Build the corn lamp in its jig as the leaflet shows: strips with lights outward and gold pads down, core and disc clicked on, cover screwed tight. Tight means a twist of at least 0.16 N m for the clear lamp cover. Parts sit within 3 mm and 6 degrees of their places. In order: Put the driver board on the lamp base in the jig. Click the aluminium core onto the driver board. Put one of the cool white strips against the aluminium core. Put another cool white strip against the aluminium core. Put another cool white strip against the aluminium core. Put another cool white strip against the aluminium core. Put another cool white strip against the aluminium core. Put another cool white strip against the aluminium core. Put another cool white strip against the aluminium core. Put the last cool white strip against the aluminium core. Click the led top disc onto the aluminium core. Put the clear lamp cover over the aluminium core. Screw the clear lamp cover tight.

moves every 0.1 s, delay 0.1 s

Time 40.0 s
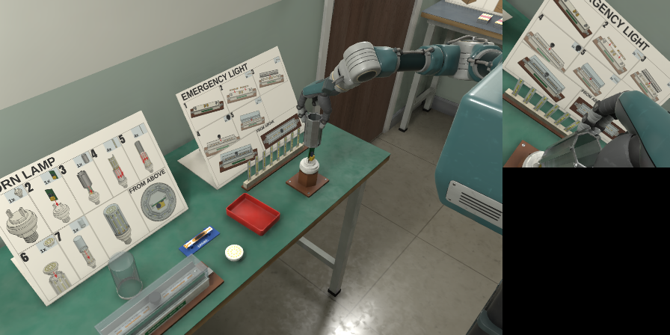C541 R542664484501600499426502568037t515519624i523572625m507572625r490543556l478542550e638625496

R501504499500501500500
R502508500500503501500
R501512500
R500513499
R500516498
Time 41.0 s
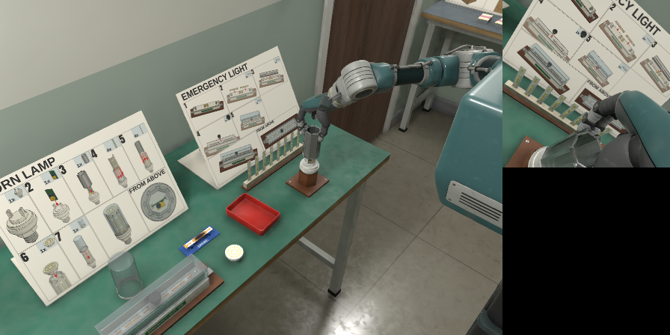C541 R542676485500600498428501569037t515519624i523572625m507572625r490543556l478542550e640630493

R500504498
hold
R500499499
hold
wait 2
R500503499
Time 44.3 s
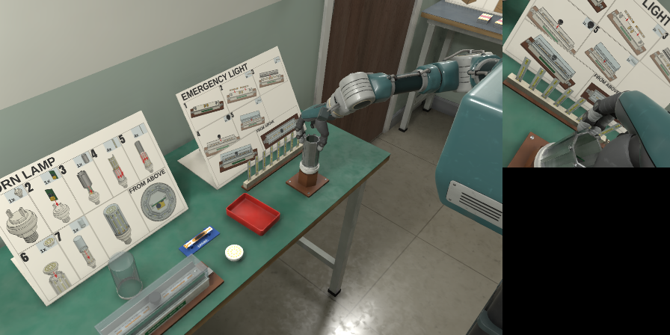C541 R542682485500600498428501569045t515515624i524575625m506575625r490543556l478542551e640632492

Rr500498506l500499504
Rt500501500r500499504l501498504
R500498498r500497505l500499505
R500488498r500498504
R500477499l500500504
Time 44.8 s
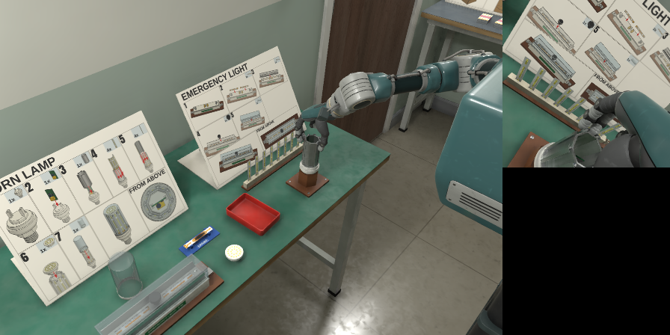C541 R542680484500600498428501569050t515514624i524579625m506579625r490539563l479539557e640631493

R500473499
R500476498r500501501
R500485498r500501501
Rr500501501
Rr500501501
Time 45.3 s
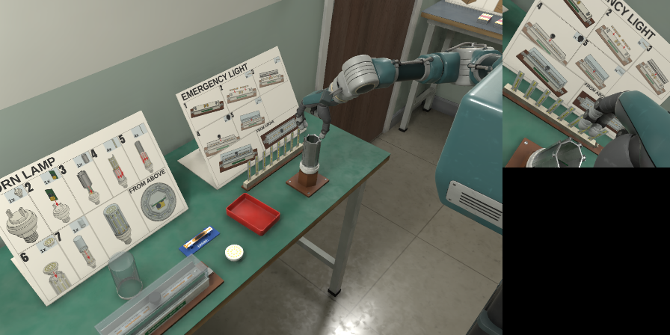C541 R542671485500600498428501570050t515514624i524579625m506579625r490540565l479539559e639628494

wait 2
Rt500498501i499504501m500495498
Rt500490501i497513501m499479487
Rt500480500i495518500m499467468
Rt500477498i494522498m500472458
Rt500482497i494515497m501485466
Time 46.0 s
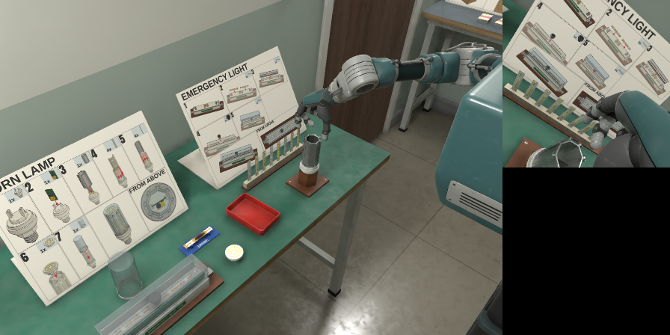C541 R542671485500600498428501569060t515497625i519597626m505547596r490540566l479539559e639628494

Rt500491498m501496480
Rm500499491
hold
Rm500500498
R500499501t500505501i500489502
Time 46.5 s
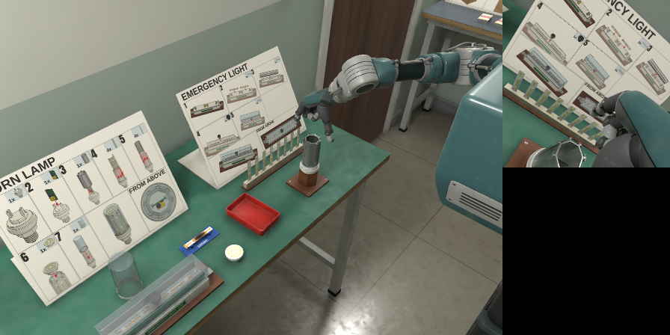C541 R542671485500600498428501569072t515488623i515605624m506543575r490540566l479539559e639628494

R499500506t500510502i500483502
R499501511t500512501i500483501
R499501513t500513500i500488500
R498501514t500510500i500488500
R498501514t500511500i500487500
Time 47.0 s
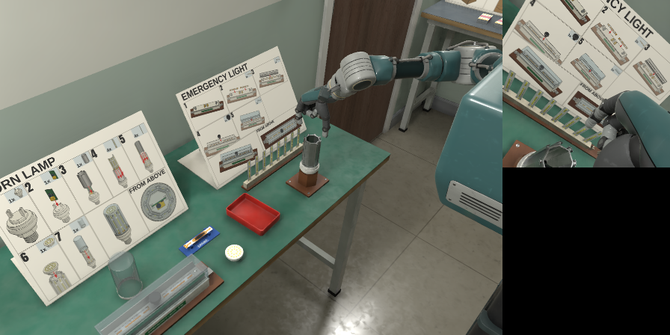C541 R542672491500600498428501569045t515504624i515584625m506543574r490540566l479539559e641627494

R498501515t500512500i500488500
R498502517t500511500i500488500
R498504518501500501500t500510500i500488500
R498507517t500509500i500489500
R498509516t500510500i500495500
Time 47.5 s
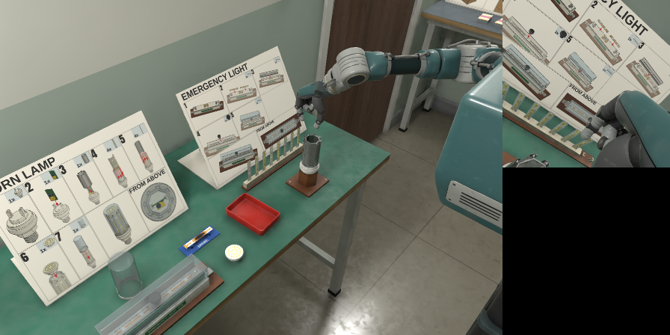C541 R540674500500600499428501569020t515519625i516565626m506543574r490540566l479539559e641627495

R498510515t500511500i500496500e500498501
R498511516i500499500
R498510516t500505498i501491498m500500499
R498510515501499500500t500501500i500499500m500501500
R498510515t500502499i500498499m500501500
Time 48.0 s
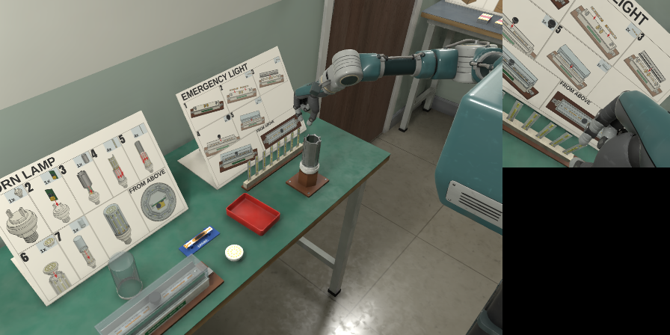C541 R539680509500600499428501569005t515530624i516558625m506543574r490540566l479539559e641627495

R499511514t501511497i501492497m500500498r500500498l500500499
R499511512t500502500i500502500m500499500r499500500l501500500
R498511510t500503499i500497499
R498511509t500507498i501493498m500500498r500500498l500500498
R499511507t499497501i499503501m500500501r500500501l500500501
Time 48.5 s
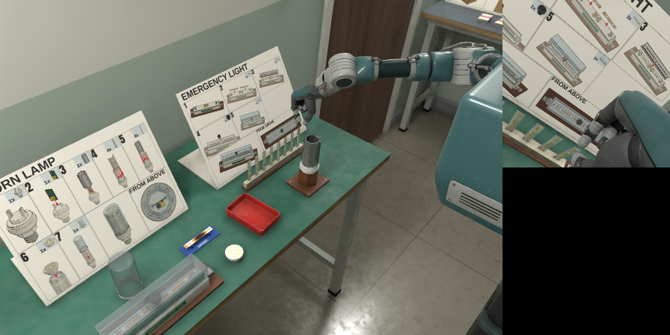C541 R538686517500600500427500569000t516536623i517554623m506543573r490540565l479539559e639629494

R500511506t500503500i500499500m500500499r500500499l500500499
R500510505t499494502i498509502m500500502r500500502l500500501
R499510503
R499510502
R500509501i500502501
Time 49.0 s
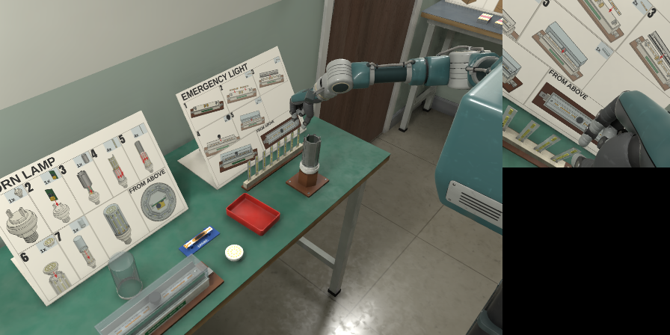C541 R538692520500600500427500569004t515533624i516560625m506544574r490540566l478539559e638631493

R500508501
R500507500
R500506499
R500506499
R500504499
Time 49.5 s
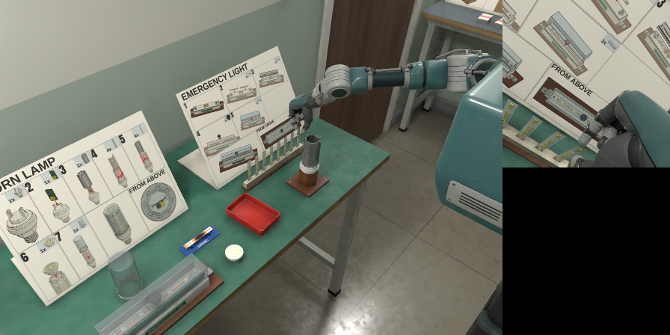C541 R538697520500600500427500569005t515532624i516561626m506544574r490540566l478539559e637632493

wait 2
Rt500501500i500498500
Rt500504500i500495500
Ri500495500
Rt500504500i500494500
Rt500503501i501494500
